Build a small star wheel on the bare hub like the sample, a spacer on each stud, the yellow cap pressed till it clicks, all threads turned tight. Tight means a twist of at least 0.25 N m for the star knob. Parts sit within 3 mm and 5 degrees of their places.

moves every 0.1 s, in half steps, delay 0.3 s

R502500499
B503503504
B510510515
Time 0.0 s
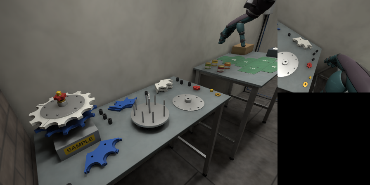C529 R614541442500600500453500588096t515488623i521606624m504606625r487607622l472604602e651453341

B520520530
B530530544
B537538555
B542543563
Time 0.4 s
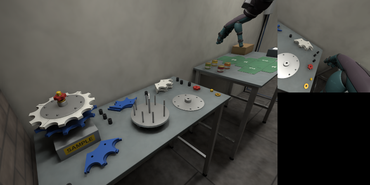C529 R609540442500600500450500587096t515488623i521606624m504606625r487607622l472604602e649453342

B544546568
B544546568
B541544564
B537538557
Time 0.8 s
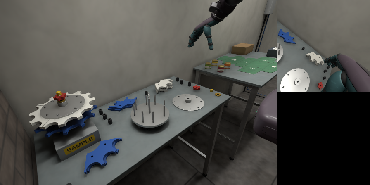C529 R568541438500600500437500577096t515488623i521606624m504606625r487607622l472604602e627453346

B530531547
B522522534
B512512518
hold
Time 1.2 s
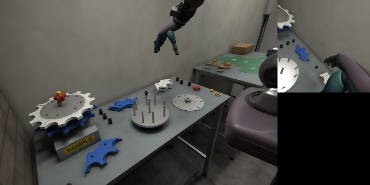C529 R526541426501600500424500565096t515488623i521606624m504606625r487607622l472604602e600453345

hold
hold
hold
hold
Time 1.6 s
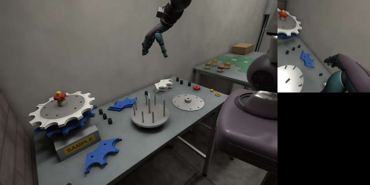C529 R516541421500600500421500561096t515488623i521606624m504606625r487607622l472604602e590453344

hold
hold
hold
hold
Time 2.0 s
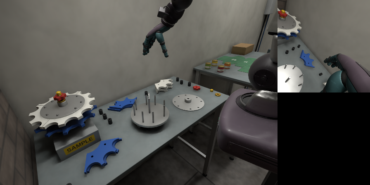C529 R516541422500600500421500561096t515488623i521606624m504606625r487607622l472604602e590453344

R502506499e500508500
R502520499e500520500
R502536499e500536500
R503552501e499548503
R503566501e497554506
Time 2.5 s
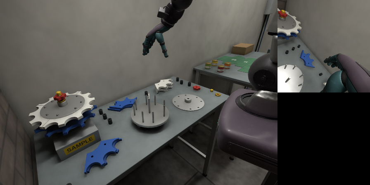C529 R516541421500600500421500561096t515488623i521606624m504606625r487607622l472604602e590453344

R503566501e497556504
R502562499e499556503
R502556499e500556500
R502554499e500556500
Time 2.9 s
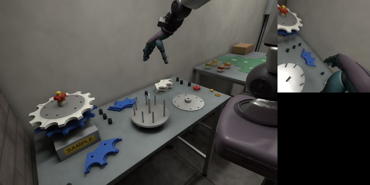C529 R516550422500600500421500561096t515488623i521606624m504606625r487607622l472604602e590460345

R503554501e500556500
R502552499e500556500
R502552499e500556500
R502552499e500556500
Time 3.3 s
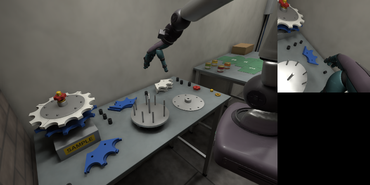C529 R516559421500600500421500561096t515488623i521606624m504606625r487607622l472604602e590469345

R503552501e500556500
R503550501e501556497
R503542501e502556495
R502528499e502542495
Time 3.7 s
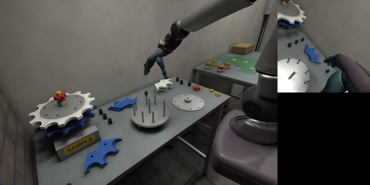C529 R516568421500600500421500561096t515488623i521606624m504606625r487607622l472604602e590478345

hold
hold
hold
R500500500t500501500i500499500m500499500r500499500l500499500
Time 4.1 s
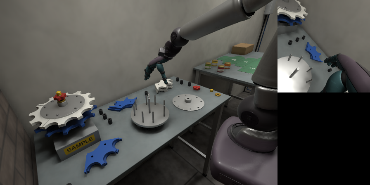C529 R516574421500600500421500561096t515488623i521606624m504606625r487607622l472604602e590486344

R491488505500502500500t500512501i500488501m500488500r500488500l500491505
R477478513500506500500t500511501i500487501l500492504
R448486526500510500500i500494501m500488500r500489500
R420502542500516500500t500505500i500496500m500495500l501496502
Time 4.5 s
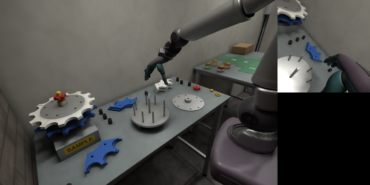C529 R516575422500600500421500561096t515489623i521604625m504606625r487606622l472603603e590487344

R396522552500520500500t500504501m500499500r500497500
R386532558501522502500t500511501i500493500m500499500
R386542558501522502500t500503500i500501500
R389550556501522502500t500507500i500499500m500497500
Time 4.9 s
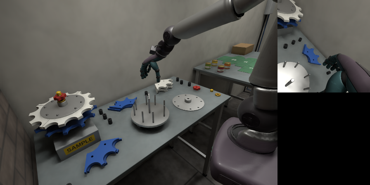C529 R508573426501600500425501566077t515501624i521593626m504592625r488593622l473593608e587487349

R395562551501520502500t500495500i500502500m500499500
R401574548501518502500t500496500
R410588545503514501500m500501500
R417596541503512501500t500498499
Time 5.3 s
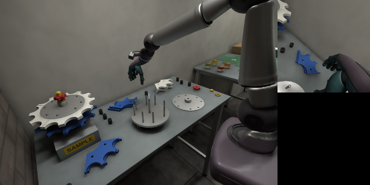C529 R489580435500600499433501575068t515508625i521590626m504591625r488592622l473594607e574491363

R429606537502510499500
R438608532
R453598523501504502500
R468578517501502502500
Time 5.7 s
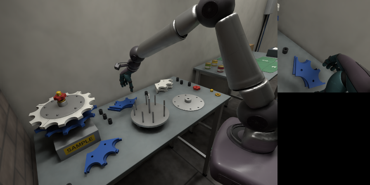C529 R474594442500600500440500580073t515503625i521591626m504591625r488592622l473594607e556499372

R482548510501502502500
R494524506
hold
hold
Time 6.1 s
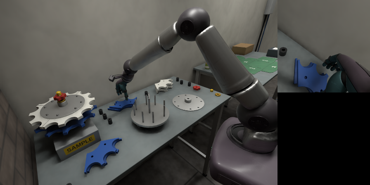C529 R466609446500600500442500581074t515502624i521591626m504591625r488592622l473594607e544509377

hold
hold
hold
R504498500
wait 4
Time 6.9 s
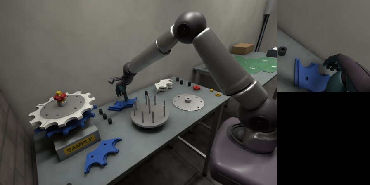C529 R466611447500600500442500582074t515502624i521591626m504591625r488592622l473594607e541511378

R503516501
R503536501
R503552501
R503554501
R503540501
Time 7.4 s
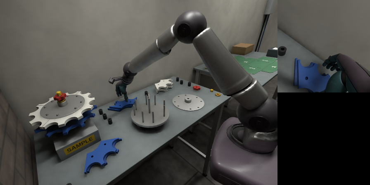C529 R466611447500600500442500582074t515502624i521591626m504591625r488592622l473594607e541511378

R504526500t500507500i500496500m500494500r500494500l500496502
Rt500513500i500490500m500488500r500488500l500489502
Rt500513500i500490500m500488500r500488500l500489501
R502498499t500500501i500490500m500495500r500499500l500492500
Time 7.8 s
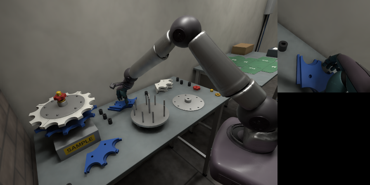C529 R466619447500600500442500582074t515502624i521591626m504591625r488592622l473594607e538514379

Rt500501500i500501500r499500500
Rt501512499i500497499m500499499r500499500
Rt502524497i500494499m500496499
Rt501528496i500488499m500494499r500497500
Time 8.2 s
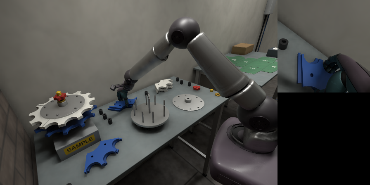C529 R466621447500600500442500582058t515508624i521584626m504580625r488583622l473581610e537515379

R503498501i500486499r500496499
Rt500526496i500482499m500492499l500498500
Rt500526495
R503488501r499496500
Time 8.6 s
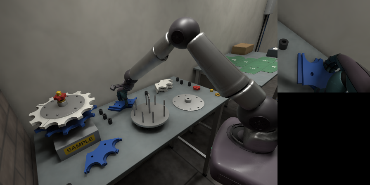C529 R466621447500600500442500582055t516513624i520586625m504579625r488585622l473580609e537515379

R502468499r499496500
R508438493500498500500
R520410482500496500500
R536394469500492500500
R551390456500490500500
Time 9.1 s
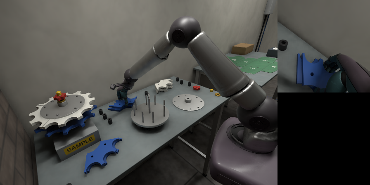C529 R466619447500600500442500582054t515512624i520585625m504578625r488584621l473578609e538514379

R563396445500488500500
R573404437500488500500
R579422427498488501500
R586444421498488501500
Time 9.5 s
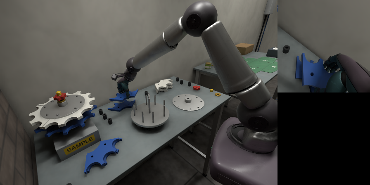C529 R471603442500600500439500579054t515512624i520585625m504578625r488583621l473578609e547505375

R584474424499490498500
R570500436499492498500
R549512457
R528512476
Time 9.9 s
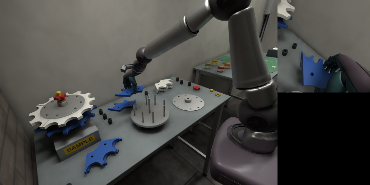C529 R484591431499600500434499575054t515512624i520585625m504578625r488583621l473578609e563495366

hold
Rt499527495i502483498
hold
hold
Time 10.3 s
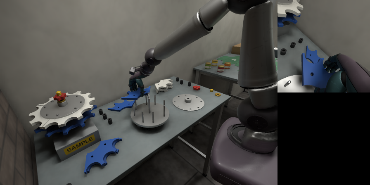C529 R491592424500600500432500573054t515512624i520585625m504578625r488583621l473578609e571491361

R504504500502498499500
R506512499t501526495i501485499
R506520499
R504526500502498499500t501525496
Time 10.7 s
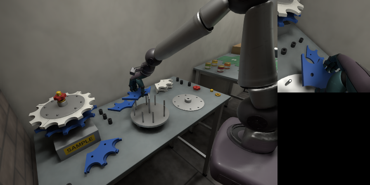C529 R492592424500600500432500573054t514512624i521585625m504578625r488584622l473578609e571491361

R503538501
R502552499
R502564499
R503570501
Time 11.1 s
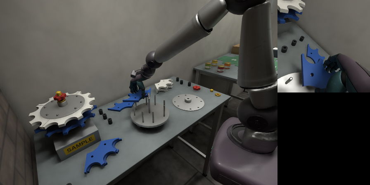C529 R492596424501600501431500572054t514512624i521585625m504578625r488584621l473578609e570492361

R503564501
R503554501
R503534501
hold
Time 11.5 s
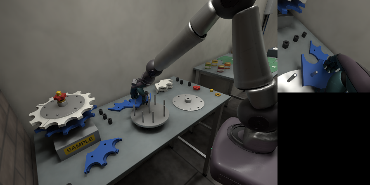C529 R492606424501600501431500572054t515512625i521584625m504578625r488584621l473578609e564494363

R502504499501500502500
hold
R502500499
hold
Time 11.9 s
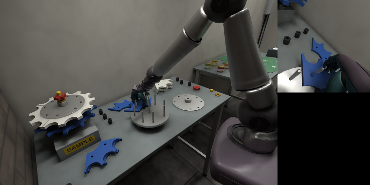C529 R492611424501600501431500572054t515512625i521584625m504578625r488583621l473578609e559496365

Rt500513499i501493500m500497499r499498500
R503498501t500499500i500499500m500499500r500499500
Rt500498500i500502500m500502500r500502500l500502500
Rt500496500i500504500m500504500r500505500l500504500
Rt500491500i500511500m500512500r500509500l500514499
R502496499i501512500m500512500r499511500
R502486499t500495500i501505500m500508500r499505500l500508498
R502464499i501496500r499500500l500502499
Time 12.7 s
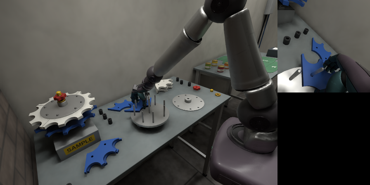C529 R492611424501600501431500572060t515508625i520587625m504580625r488585622l473580610e559496365

R496438505500502500500t500501500
R484414516498506501500i500497500r500498500
R461418533498510501500e518496508
R433440557498516501500
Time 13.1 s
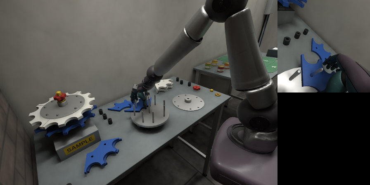C529 R492610423501600501431500572077t515501625i521594626m504591625r487594622l473590609e560495364

R412478573498520501500
R403514581498522501500
R405546577500518500500
R414572568501514502500
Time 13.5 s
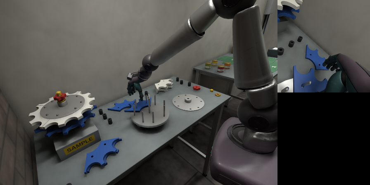C529 R487597428500600501434500575074t515502625i521591626m504591625r487592622l473590609e564494365

R432582555501510502500
R450580541
R469560526
R485536515
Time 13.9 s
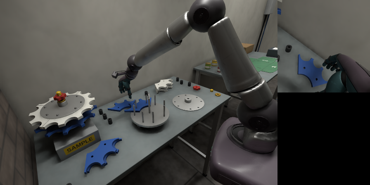C529 R471602440501600499443501582074t515502625i521592626m504591625r487592622l473590609e549504373

hold
hold
hold
hold
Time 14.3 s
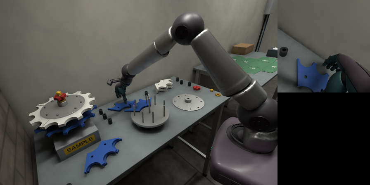C529 R464613446500600499445501583074t515502625i521592626m504591625r487592622l473590609e539512377

R499518498
R498536496
R496550497
R498552496
R500540500
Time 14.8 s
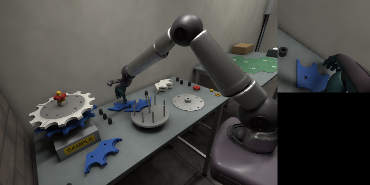C529 R464614446500600500445500583074t515502625i521592626m504591625r487592622l473590609e539513378

R503526501t500505500i500495500m500494500r500494500l499496500
Rt500511500i500489500m500488500r500488500l499490500
Rt500511500i500489500m500488500r500488500
Rt500505500i500491500m500495500r500495500
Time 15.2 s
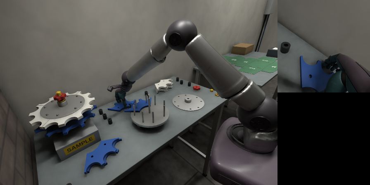C529 R463622445500600500445500583074t515502625i521592626m504591625r487592622l473590609e535517378

Rt500497500i500500499m500496500r500502500l500500499
Rt501509500i500496500m500499500r500499500l500499500
Rt501521498i500492499m500497499r500498500
Rt502528497i500487499m500495499r500496500
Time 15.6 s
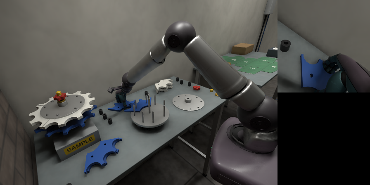C529 R463624446500600500445500583059t515507625i521583626m504580625r487583622l472580609e534518378

Rt501525497i500486499m500495499
R502498499t501526496i500482498m500492499r500495499l500497500
hold
R502486499500502500500i500482498m500493499
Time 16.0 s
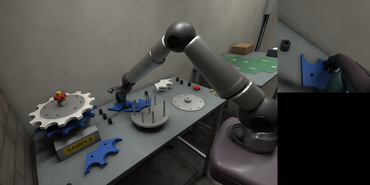C529 R463624446500600500445500583055t516510625i521583625m504578625r488584622l472579609e534518378

R504464498
R508430498500510500500
R515396494500520500500
R526380490500530500500
R537382484500540500500
R548400480500546500500t500527496
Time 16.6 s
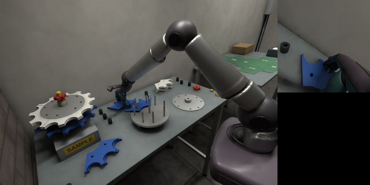C529 R463620445500600500446500584054t516510625i520583625m504576625r488582621l472576609e535515377

R555422476500548500500
R562440475500550500500e519470444
R565454473500550500500
R566464475502550499500
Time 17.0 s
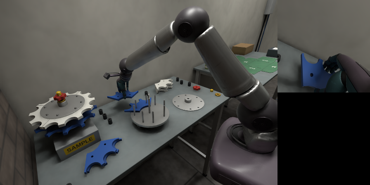C529 R468602443500600500463500593054t516510625i520582625m504577625r488582621l472576609e540507367

R567474472502548499500
R569482471500548500500
R570488470500548500500
R573494471499550498500
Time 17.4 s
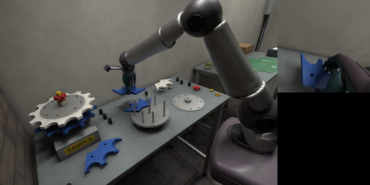C529 R478594439499600500490500599054t515510625i520582625m504577625r488582621l472576609e543503358

R573496471499550498500
R575496470499550498500t499526495i501483498r499496500
R577496469500548500500
R578496468500548500500
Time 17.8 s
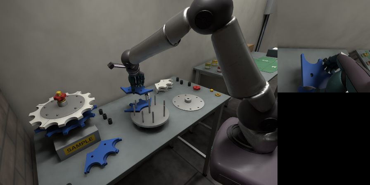C529 R489591435499600500517500599054t515510625i520582625m504577625r488582621l472576609e545500352

R580498467500548500500
R585500465499550498500t501525496i501484498m500494498r499496500
R591502462499550498500t501524497i501485498
R591504462499544498500t501523497r499497500
